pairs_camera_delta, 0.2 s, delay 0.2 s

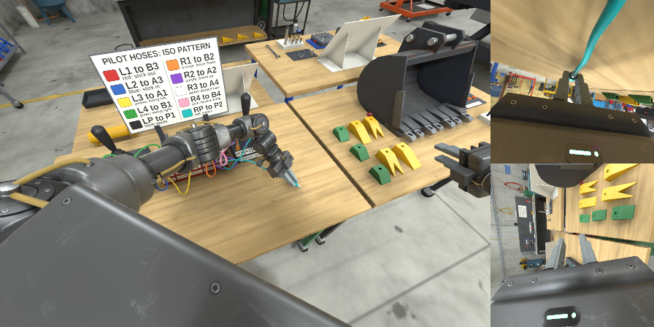R 521 -28 507, 4 -45 89, 42 82 40, 27. L 195 75 778, 60 75 28, 58 -65 49, 13. Base. Head 25 53. Camera 694, 0 -60 -80

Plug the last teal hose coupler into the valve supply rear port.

R: position x=-1 y=+0 z=-1 | L: position x=-50 y=-51 z=-51 rotation rx=+11.8 ry=-4.7 rz=+9.1 grip=-13 | base forward=+0 left=+0 turn_left=+0.0 | head pan=-0.1 tilt=+0.0
